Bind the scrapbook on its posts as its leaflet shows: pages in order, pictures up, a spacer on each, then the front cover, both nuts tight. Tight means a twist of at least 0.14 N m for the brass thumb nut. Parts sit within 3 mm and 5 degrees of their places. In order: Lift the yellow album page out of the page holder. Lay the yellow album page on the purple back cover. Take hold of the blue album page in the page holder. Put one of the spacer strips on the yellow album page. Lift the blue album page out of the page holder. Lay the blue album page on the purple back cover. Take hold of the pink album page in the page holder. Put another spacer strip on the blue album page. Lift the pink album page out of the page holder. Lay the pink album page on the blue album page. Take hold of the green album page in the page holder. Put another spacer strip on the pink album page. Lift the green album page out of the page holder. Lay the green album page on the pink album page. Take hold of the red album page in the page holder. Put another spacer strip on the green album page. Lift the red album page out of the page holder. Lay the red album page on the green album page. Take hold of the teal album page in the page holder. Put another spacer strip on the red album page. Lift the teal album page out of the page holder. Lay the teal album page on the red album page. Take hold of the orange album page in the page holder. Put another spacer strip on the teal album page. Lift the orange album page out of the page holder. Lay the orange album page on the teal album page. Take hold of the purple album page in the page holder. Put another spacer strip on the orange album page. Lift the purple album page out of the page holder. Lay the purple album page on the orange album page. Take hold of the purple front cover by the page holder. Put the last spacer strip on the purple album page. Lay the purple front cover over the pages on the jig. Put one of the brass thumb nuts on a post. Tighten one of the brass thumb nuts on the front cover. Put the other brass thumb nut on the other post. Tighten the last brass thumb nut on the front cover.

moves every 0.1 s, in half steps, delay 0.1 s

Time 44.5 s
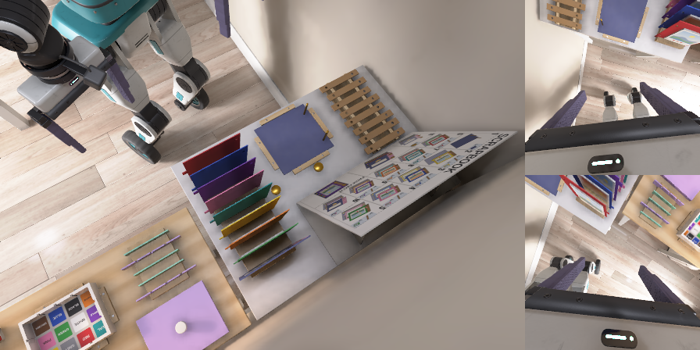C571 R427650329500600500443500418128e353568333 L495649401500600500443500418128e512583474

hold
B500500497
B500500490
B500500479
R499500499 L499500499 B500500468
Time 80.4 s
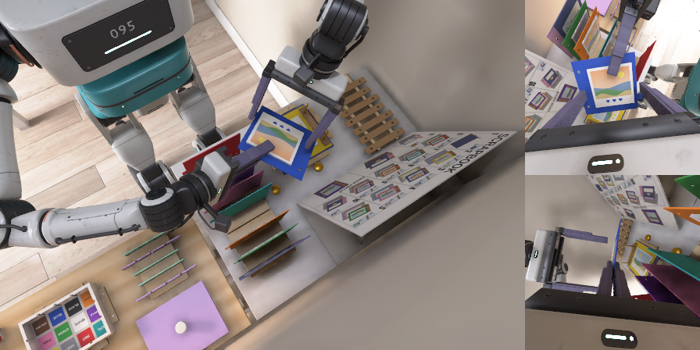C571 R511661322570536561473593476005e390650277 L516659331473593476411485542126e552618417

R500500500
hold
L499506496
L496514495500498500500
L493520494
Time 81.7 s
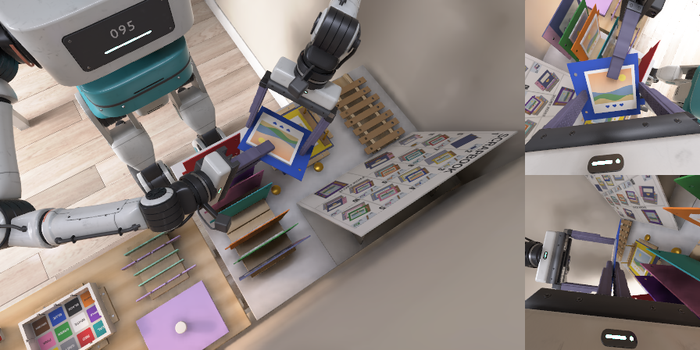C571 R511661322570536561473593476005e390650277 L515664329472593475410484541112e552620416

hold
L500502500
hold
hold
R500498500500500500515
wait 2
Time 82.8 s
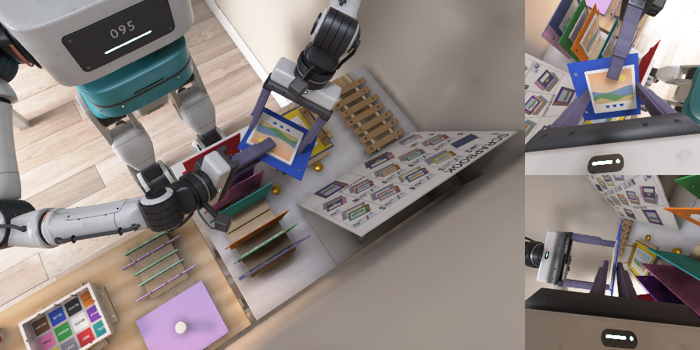C571 R511661322570536561473593476020e390650276 L515665329473593475410484541107e552620416

R487496488e485492495
R474488478500498500500 L503500501
R458480465496496500500 L507504508
R449478458486490497497 L517512517502494499500
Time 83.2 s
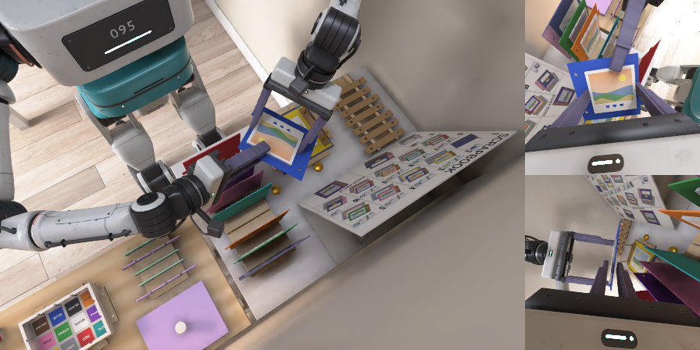C571 R507659319570536562473593475020e387649276 L515665329472593475410484541107e552620416

R450484460474480495500 L525520526506484498500
R459494467458466493500 L532534537513470495500
R469504476443454492500 L537550545519454493500
R476510482435448489500e543446496 L538560552524438490500
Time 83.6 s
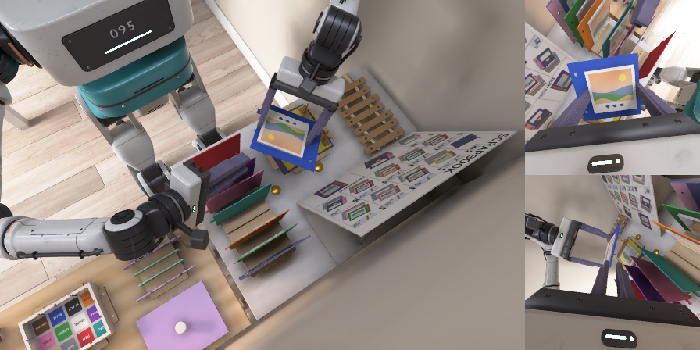C571 R497657311560549563485585449017e383645274 L521671336479595477404485524107e552622422

R478516483431446489500 L535566557531424490500
R479516478429446489500 L530566555531424490500e500500504
R480514478429446489500 L526566550528432489500
R485516478434448490500 L522560539522448491500
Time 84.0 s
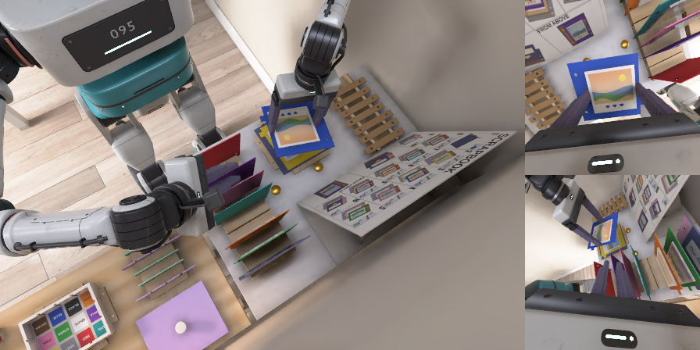C571 R492660306541575552520548414017e392634274 L528685348495599491405493469107e552623426

R487522479442454490500 L512554525513466495500
R489526483456466492500 L505542513507480497500
R491532488470478495500e497490499 L501528504
R497530493482488498500 L500514500
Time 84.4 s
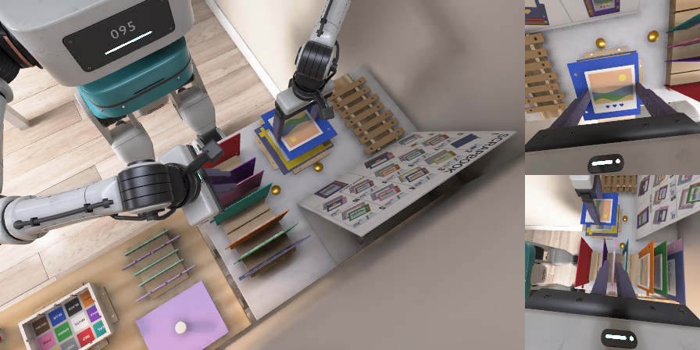C571 R489665303534589531549511414017e395628274 L531696353500600500415500447107e552625424

R499524498493494498500 L500506500
R501516502
hold
hold
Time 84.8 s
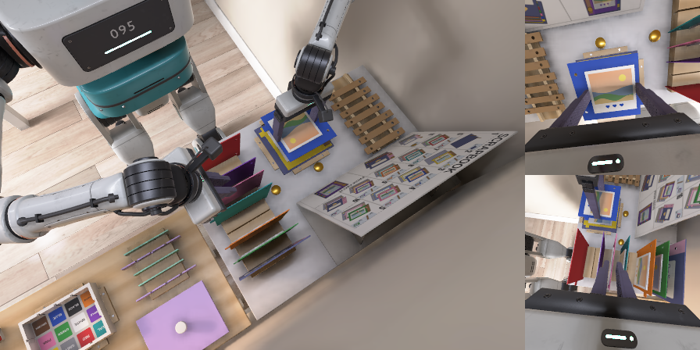C571 R489669302534590527553506415017e394628274 L531697352500600500415500447107e552626424

hold
hold
R498508501 L502502499
R498520501 L502506499500498500500
R498538501 L502510499
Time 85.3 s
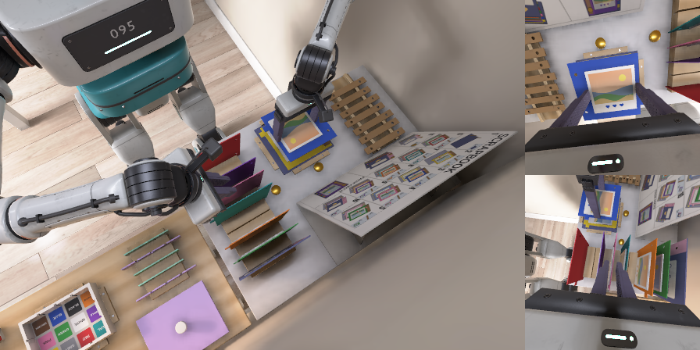C571 R489671302534590527553506415017e394629274 L531698352500600500415500447107e552626424

R498550501 L500516500
R499554503 L500528500
R499550503 L500540500
R499536503 L500546500
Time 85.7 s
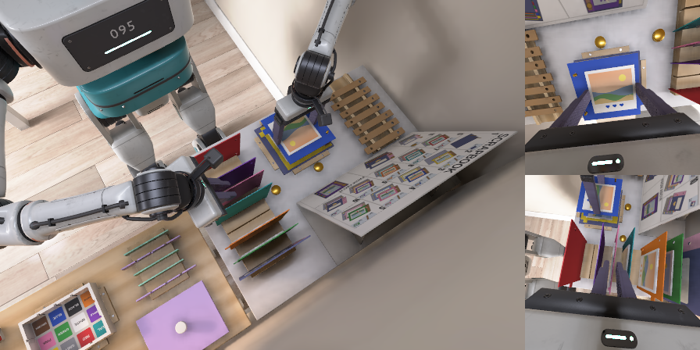C571 R489681302534590528553506415017e393634274 L531703352500600501415500447107e552627424

R498520501 L500544500
R500508500 L500530500
L500516500
hold
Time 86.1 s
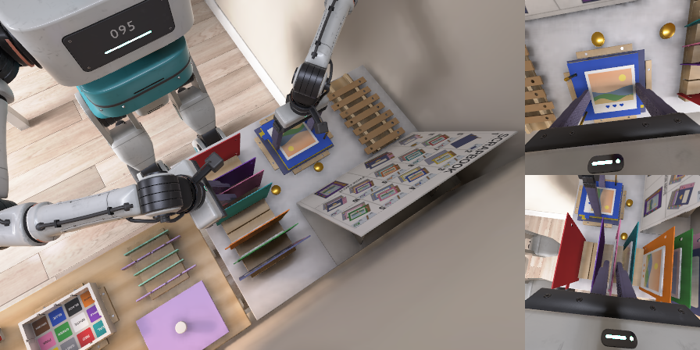C571 R488685303534590527553506415017e392637274 L531710352500600500415500447107e552630423

R500500500
R500500500500500500483 L500500500500500500510
L500500500500500500509
hold
hold
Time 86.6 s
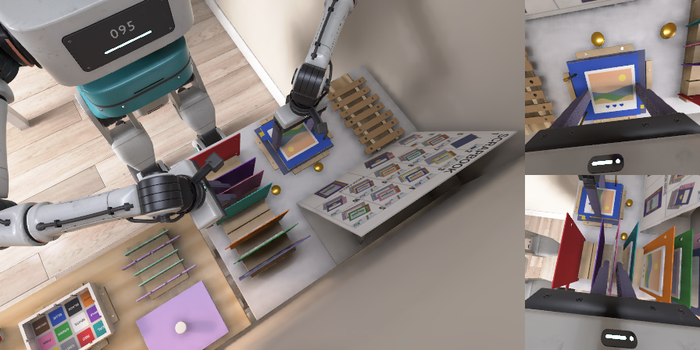C571 R488685303534590527553506415017e392637274 L531711352500600500415500447115e552631423

hold
hold
hold
hold
R498500501495500498500 L500486500
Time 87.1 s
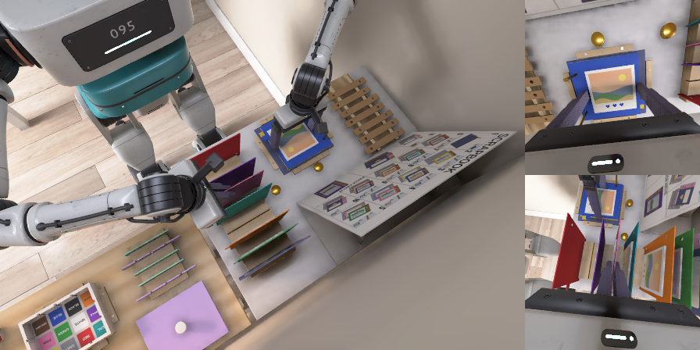C571 R488685303534590528553507415005e392637274 L531711352500600500415500447116e552631423

R498500505492500497500 L501472502500498500497
R496500506491500495500 L506454504498494501500
R497498503494500496500 L513442512496486501488
R498492501 L527444530495468504500
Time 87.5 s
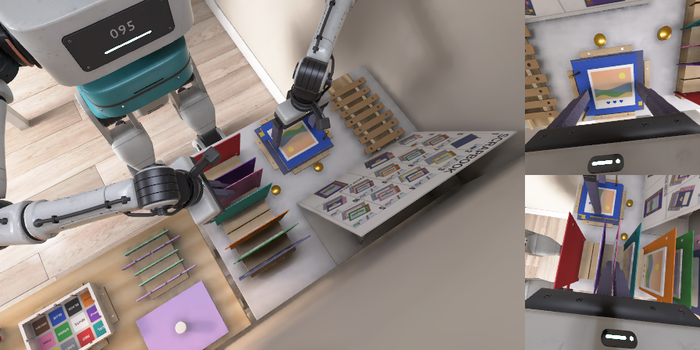C571 R488685304536590524553502415005e391637274 L531705353500600500416500445113e552629425

R500480500498500501500 L544456547494450507481
R500462500e504476499 L562474564490434508500
R502446499e501466497 L574490574488420509480
R500434500 L583498579486412508500
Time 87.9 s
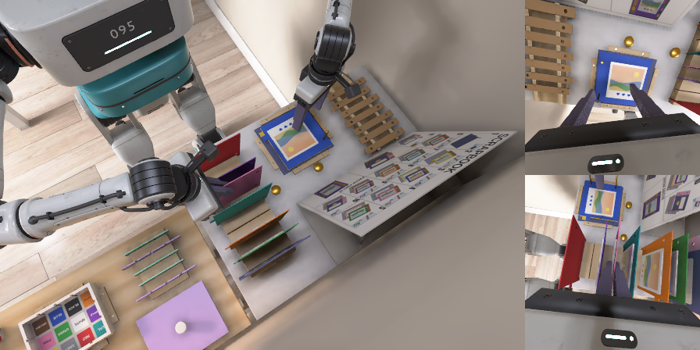C571 R488681304536590523553501415005e391634274 L541695362497600493441493420082e549627442

R501426502 L585502580484412504480
R501422502500500500500 L586502582484412502500
R500422500 L585502580483414500488
R500422500e507482502 L575512571486426497500e447508562
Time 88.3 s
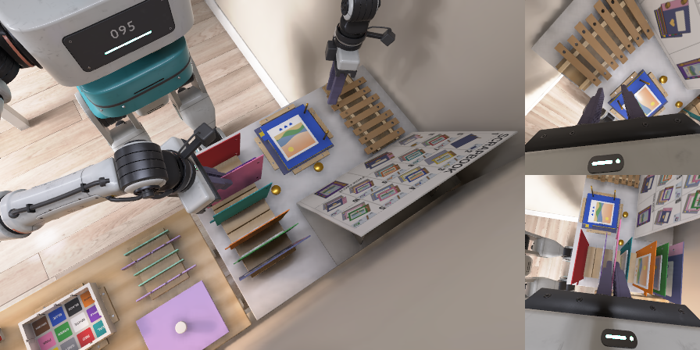C571 R488665304536590522553500415005e393626274 L559695380501598480504480402042e537628465

R500424500e511456506 L561522556490442495496
R500432500 L540532536494460496500
R500440500 L522538524497478499500
R500460500 L510532509499490498500
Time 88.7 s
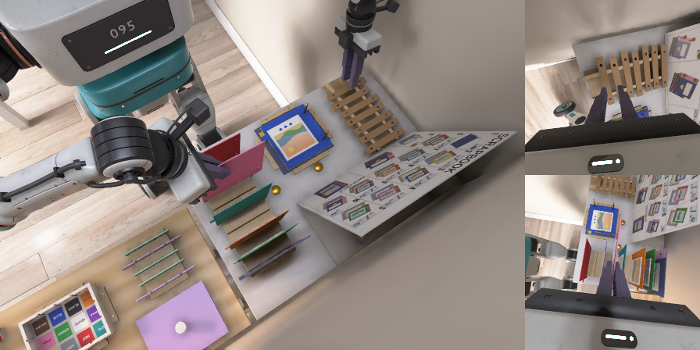C571 R488649304536590522553500415005e395617275 L572700392514596475546471416026e528629475

R502474499 L503524503
R500488500
R500496500
L499500498
